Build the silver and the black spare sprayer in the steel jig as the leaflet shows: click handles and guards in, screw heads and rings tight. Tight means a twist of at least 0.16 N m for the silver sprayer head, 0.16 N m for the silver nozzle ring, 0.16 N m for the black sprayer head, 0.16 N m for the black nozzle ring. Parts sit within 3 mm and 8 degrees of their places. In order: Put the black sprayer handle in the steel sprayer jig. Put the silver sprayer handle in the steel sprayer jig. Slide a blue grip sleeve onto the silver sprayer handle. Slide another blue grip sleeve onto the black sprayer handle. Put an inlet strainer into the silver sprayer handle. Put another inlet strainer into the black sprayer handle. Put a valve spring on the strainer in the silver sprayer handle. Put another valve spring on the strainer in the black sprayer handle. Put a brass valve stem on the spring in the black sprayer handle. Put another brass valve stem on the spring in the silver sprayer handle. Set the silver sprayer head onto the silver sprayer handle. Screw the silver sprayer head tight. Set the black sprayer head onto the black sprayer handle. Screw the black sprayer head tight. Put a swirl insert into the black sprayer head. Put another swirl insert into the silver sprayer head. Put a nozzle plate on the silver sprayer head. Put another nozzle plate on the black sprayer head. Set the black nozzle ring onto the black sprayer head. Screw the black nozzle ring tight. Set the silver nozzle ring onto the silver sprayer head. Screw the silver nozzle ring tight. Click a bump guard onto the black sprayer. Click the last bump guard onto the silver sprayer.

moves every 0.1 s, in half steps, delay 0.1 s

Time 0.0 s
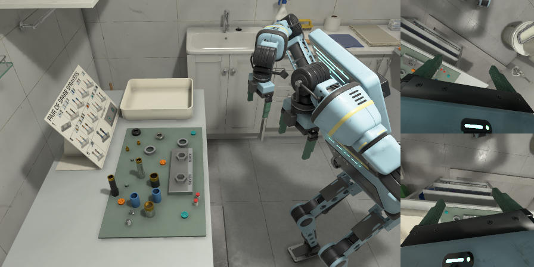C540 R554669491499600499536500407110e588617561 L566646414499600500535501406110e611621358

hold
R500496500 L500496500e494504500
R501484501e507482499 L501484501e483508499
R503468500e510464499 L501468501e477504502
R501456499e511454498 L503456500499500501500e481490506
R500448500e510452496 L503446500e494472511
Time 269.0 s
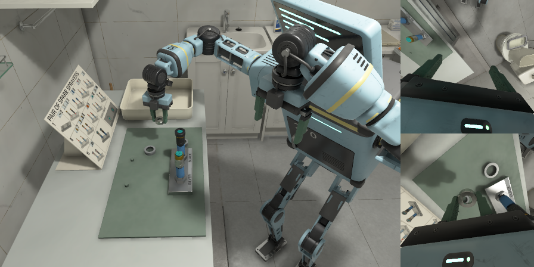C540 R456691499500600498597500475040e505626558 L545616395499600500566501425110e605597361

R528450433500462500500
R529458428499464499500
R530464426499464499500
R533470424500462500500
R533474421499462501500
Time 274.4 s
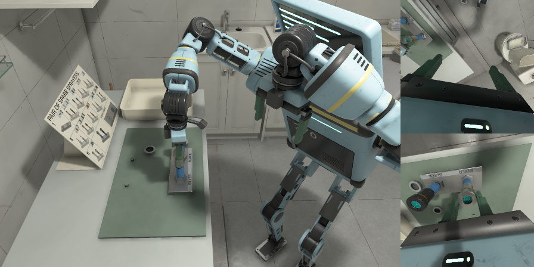C540 R480685444499600499513499401040e495605515 L545616395499600500566501425110e605598361

R499506501499602499500
R499506501499598501500e499502501
R499506501499562501500
R499506501500524500500
hold
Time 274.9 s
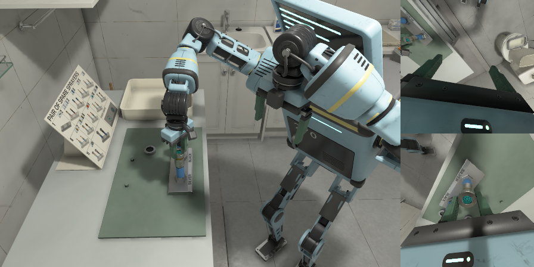C540 R479685444500600499435499424040e495605515 L545616395499600500566501425110e605597361

hold
R499506501500454500510
R499506501500408500506
R500504500500388500500
R500500500500388500500e490524509
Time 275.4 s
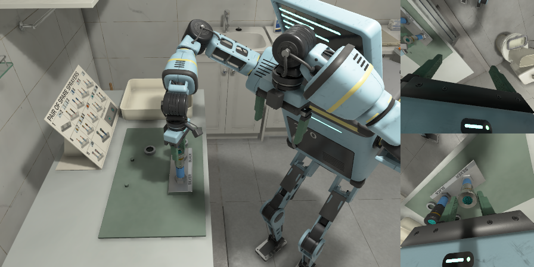C540 R479686444500600499463499407046e494607516 L545617395499600500566501425110e605598361

R501500501501388499500
R500500500501388499500
R500500500500388500500
R500500500500388500500
R500500500500388500500e494518505
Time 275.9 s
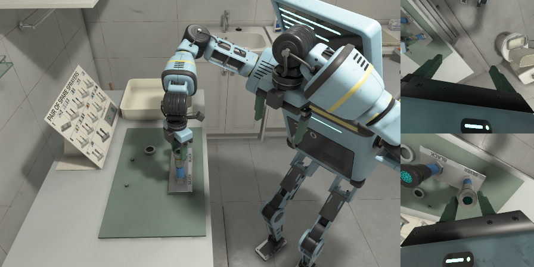C540 R479686444500600499561499421046e492612518 L545616395499600500566501425110e605597361

R500500500500388500500
R500502500500388500500
R500500500500390500500
R500500500501390501500e494516503
R500500500501388501500
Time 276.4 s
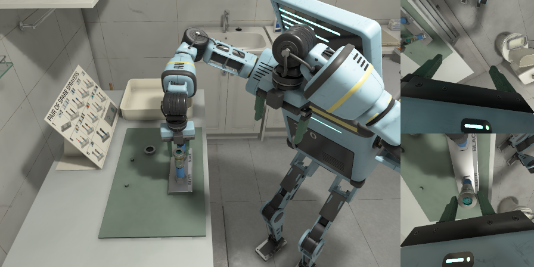C540 R479686444500600498597501523046e491616519 L545616395499600500566501425110e605598361

R500502500501388499500
R500502500501388499500
R500500500500388500500e497512503
R500500500500388500500
R500500500500388500500
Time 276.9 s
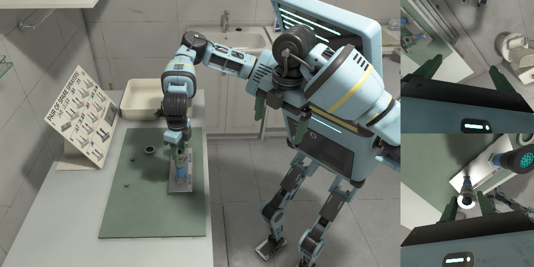C540 R479686444500600499529501596046e490619519 L545617395499600500566501425110e605598361

R500500500500390500500e497510503
R501500501500388500500
R500500500500388500500
R501500499501388499500e496514498
R501500499501404499490
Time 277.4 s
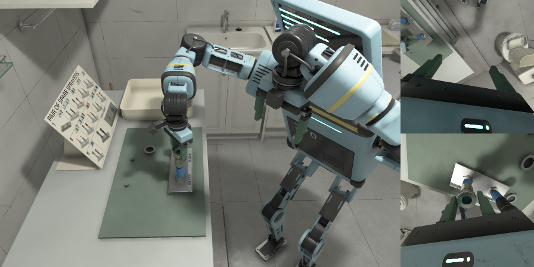C540 R479686444499600499440501580046e489622520 L545616395499600500566501425110e605598361

R500502500500480500500
R499500499499564501500
R499500499499604501500
R499500499500612500495e501494499
R500500500500612500500
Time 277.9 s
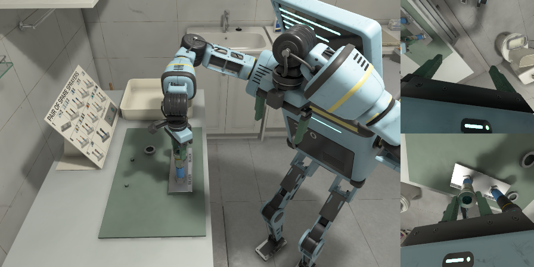C540 R480686444500600499443501582040e489622520 L545616395499600500566501425110e605598361

R499500501499612501500
R499500501500612500500
R499500501501612501500e502492496
R499500501501612501500
R499500501500612500500
